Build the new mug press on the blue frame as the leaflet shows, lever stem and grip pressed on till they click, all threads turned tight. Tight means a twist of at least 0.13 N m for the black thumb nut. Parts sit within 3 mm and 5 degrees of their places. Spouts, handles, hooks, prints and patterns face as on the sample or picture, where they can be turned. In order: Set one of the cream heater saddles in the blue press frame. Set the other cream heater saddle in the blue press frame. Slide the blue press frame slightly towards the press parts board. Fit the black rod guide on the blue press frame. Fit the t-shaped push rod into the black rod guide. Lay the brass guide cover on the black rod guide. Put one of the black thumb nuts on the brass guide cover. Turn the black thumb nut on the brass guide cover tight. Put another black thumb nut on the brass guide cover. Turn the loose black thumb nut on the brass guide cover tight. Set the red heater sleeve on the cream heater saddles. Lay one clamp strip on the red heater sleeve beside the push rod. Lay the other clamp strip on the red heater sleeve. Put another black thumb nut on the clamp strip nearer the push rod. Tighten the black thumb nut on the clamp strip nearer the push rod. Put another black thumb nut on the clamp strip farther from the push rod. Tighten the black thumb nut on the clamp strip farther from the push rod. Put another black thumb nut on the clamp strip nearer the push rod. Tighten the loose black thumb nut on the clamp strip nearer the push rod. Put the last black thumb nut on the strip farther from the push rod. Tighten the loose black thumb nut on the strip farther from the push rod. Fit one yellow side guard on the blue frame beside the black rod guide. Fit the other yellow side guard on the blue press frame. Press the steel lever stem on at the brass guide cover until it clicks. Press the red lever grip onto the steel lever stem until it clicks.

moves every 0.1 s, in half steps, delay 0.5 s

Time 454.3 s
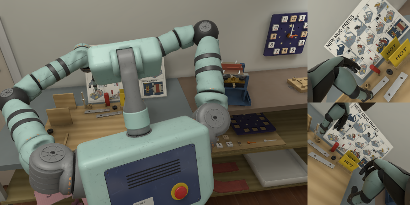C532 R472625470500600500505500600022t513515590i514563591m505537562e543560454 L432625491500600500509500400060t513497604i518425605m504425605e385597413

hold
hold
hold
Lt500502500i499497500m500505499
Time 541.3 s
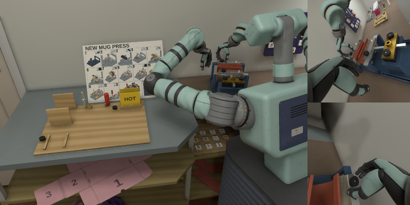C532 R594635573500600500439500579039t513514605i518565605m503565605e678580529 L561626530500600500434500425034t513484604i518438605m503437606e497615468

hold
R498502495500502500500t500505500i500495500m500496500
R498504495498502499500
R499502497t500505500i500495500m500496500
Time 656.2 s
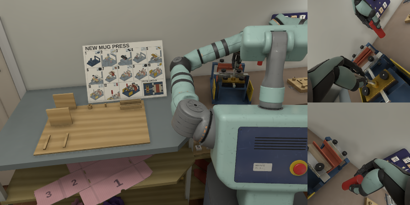C532 R631615536500600500507500600017t513523605i517554605m503551606e676572453 L595622517496600506493506400003t517469603i520450605m504458602e525604481

Lt499500500
hold
hold
hold
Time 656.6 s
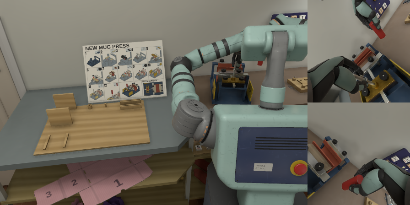C532 R632615536500600500507500600017t513523605i517554605m503551606e676572453 L595621517496600506493506400020t514476604i519445605m504442605e525603481

hold
L498498499
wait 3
L497472497
R494494495 L494446495e508478497
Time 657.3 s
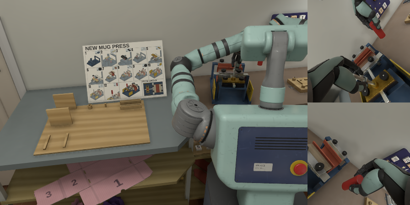C532 R632615536500600500507500600017t513523605i517554605m503551606e676572453 L595621517496600506493506400019t513476604i518445605m503445605e525604481

R473482483 L473446487498500499500
R447468471 L447462480496500498500
R429456463 L423494476495500496500
R420452459502498501500 L407526473495500496500
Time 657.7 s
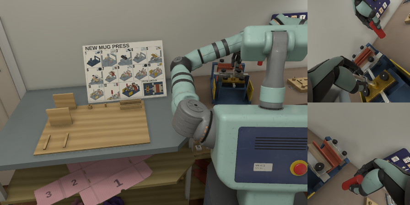C532 R632615536500600500507500600017t513523605i517554605m503551606e676572453 L595621518496600506493506400019t513476604i518445605m503445605e525604481

R420452459 L403542471495500497500e404544484
R422450460 L408546471494500499500e409548478
R423452458 L416542472e416542472
R424462459 L428534475496500500500e430534470
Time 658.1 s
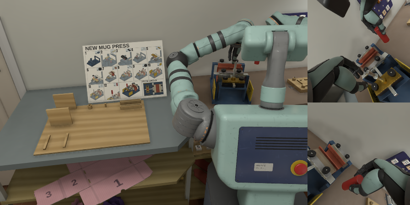C532 R624611532500600500507500600017t513523605i517554605m503551606e674570453 L588612515497600505493505400019t513476604i518445605m503445605e520598480

R444488468 L458518485e460522482
R465512480 L487504494
R488516492501500503500
hold
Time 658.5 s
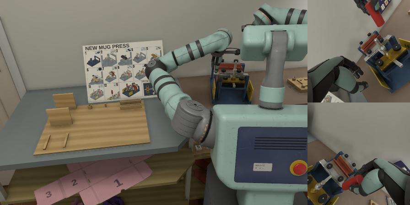C532 R606601524500600501507499600017t513523605i517554605m503551606e664563452 L567621509500600502493502400019t513476604i518445605m503445605e499604476

R503498497
hold
R500496496
hold
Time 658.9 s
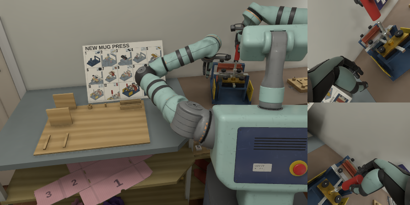C532 R595600518500600501507499600017t513523605i517554605m503551606e656560452 L559625507500600500493500400019t513476604i518445605m503445605e489609472

R503498499 L503498499
hold
L503496497
hold
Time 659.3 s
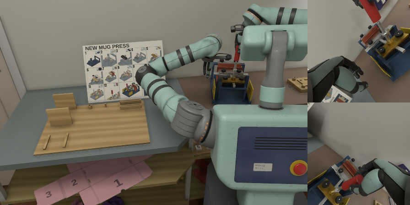C532 R595600518499600501507499600017t513523605i517554605m503551606e657560452 L559625507500600500493500400019t513476604i518445605m503445605e489608472

hold
hold
R500500496501500498500
R500504496503500497500
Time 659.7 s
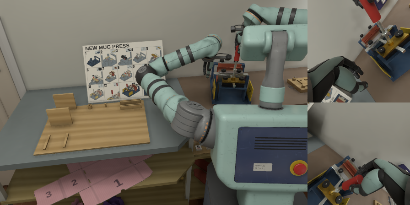C532 R595600518499600501507499600017t513523605i517554605m503551606e657560452 L559625507500600500493500400019t513476604i518445605m503445605e489608472

R500504496503500497500
R501504498
R501504498
R502504496
R502504496
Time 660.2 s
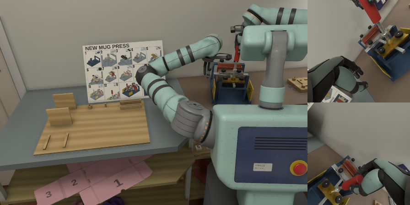C532 R595601518500600502507498600017t513523605i517554605m503551606e656560452 L560625507500600500493500400019t513476604i518445605m503445605e489608472

R501502498
R501500498
hold
hold
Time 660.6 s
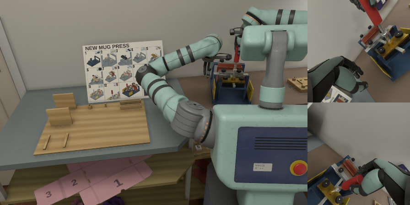C532 R595602518501600503507497600017t513523605i517554605m503551606e656560452 L560625507500600500493500400019t513476604i518445605m503445605e489608472

hold
R502506496t500518495i500491497m500491496
R502516496t502527489i500485494m500488494
R501522498t502529488i499483493m501487493
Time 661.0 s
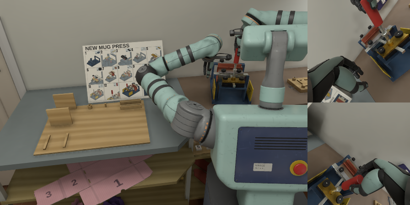C532 R595603518501600503507497600017t513523605i517554605m503551606e657560452 L560625507500600500493500400019t513476604i518445605m503445605e489608472

R501526498
R501524498
R501518498m500487494
R502514496
R502514496
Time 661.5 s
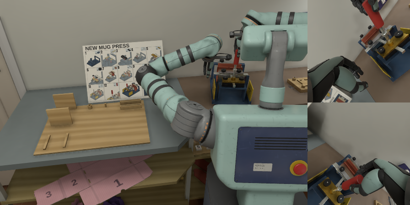C532 R595605518501600503507497600016t513524605i518553605m503551605e657561453 L560625507500600500493500400019t513476604i518445605m503445605e489608472

R503516499t502529488i500481493
R503522499t502532485i500479491m503486493
R503528499t503535482i500476489m503485492
R504532500t505537480i500475489m503486494
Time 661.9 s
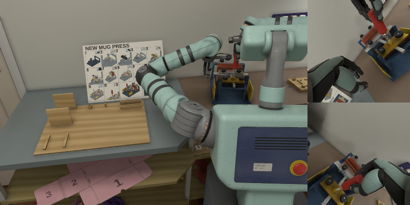C532 R595611518501600503507497600015t513524605i517553605m503551605e658563454 L560625507500600500493500400019t513476604i518445605m503445605e489608472

R504532500
Ri499475488
hold
hold
